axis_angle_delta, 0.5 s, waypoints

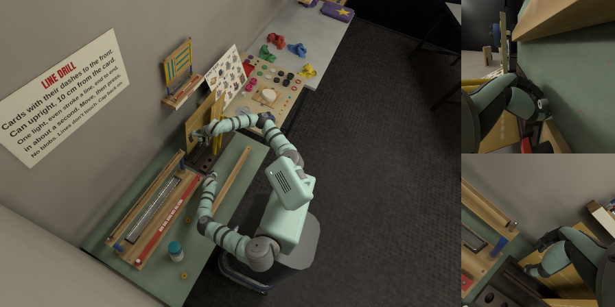R 581 -215 287, 3 10 -99, 100 -9 2, 38, tips 12 14 104, 17 65 105, 3 65 105. L 476 -183 14, 55 -15 -82, 26 97 0, 28, tips 13 -19 104, 18 -59 105, 3 -60 105. Base. Camera 177 517 1481, 14 -53 -84, -91 -40 10

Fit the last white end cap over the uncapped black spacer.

right position: 0.0 0.0 0.0; thumb: 0.0 0.0 0.0; index: 0.0 -0.1 0.0; middle: 0.0 0.0 0.0
left position: 0.1 0.0 -0.2; rotation: 0.76 0.30 0.57 0.1; gripper: 1.9; thumb: 0.0 -0.5 0.0; index: 0.0 0.3 0.0; middle: 0.0 0.4 0.0
base: 0.0 0.0 0.0
